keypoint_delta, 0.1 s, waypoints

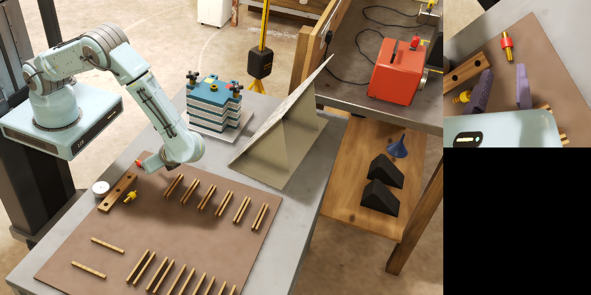R -161 897 942, -51 72 48, 69 1 72, 37. Base. Camera 962, 3 66 75, 100 -4 0

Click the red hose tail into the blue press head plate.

R497507497497500498495498500 B500500500
